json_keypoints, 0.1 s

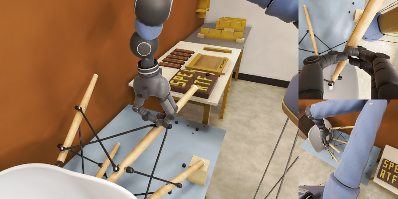R 625 -84 437, -15 -4 -99, -88 46 11, 0, tips 0 -12 159, 15 4 157, -15 13 161. Base. Camera 686 528 889, -5 -86 -51, -100 6 0
{"arm": {"points": [642.1, -78.9, 555.5, 633.4, -88.8, 435.8, 615.8, -79.6, 438.0], "thumb": [0.0, -12.1, 158.8], "index": [15.2, 3.8, 157.3], "middle": [-15.2, 12.8, 161.0]}, "base": [0.0, 0.0, 0.000]}

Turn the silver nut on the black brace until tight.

{"arm": {"points": [640.5, -85.2, 555.2, 628.2, -90.4, 435.6, 616.1, -74.6, 437.8], "thumb": [0.0, -5.3, 154.6], "index": [15.2, 3.9, 157.3], "middle": [-15.2, 2.7, 155.9]}}
